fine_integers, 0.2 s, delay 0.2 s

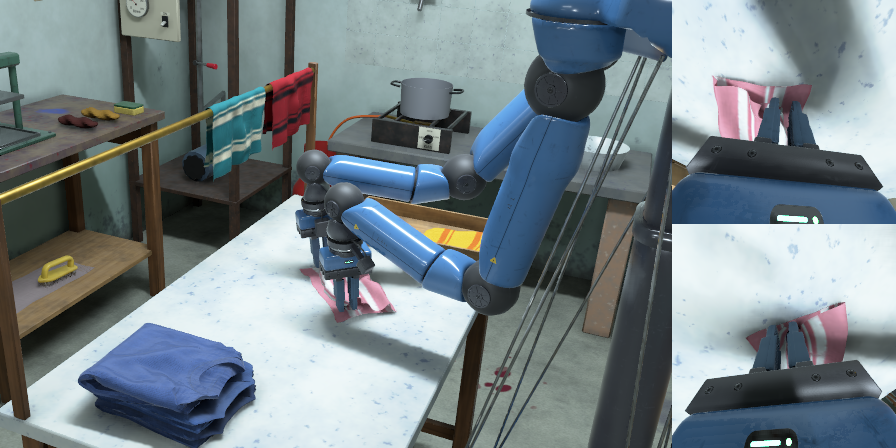R 565 -48 23, -10 -8 -99, -78 -62 13, 16. L 440 112 24, -4 -8 -100, 78 62 -9, 16. Base. Camera -29 1349 759, 35 -85 -39, -92 -39 5
56457,-4807,2252,27273,-13129,-853,1565,44037,11151,2383,-13668,-28218,1481,1634,0,0,0

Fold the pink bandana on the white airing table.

56735,-4378,2195,27322,-13153,-829,2565,44402,11449,2366,-13661,-28203,1418,2635,-7,-21,4
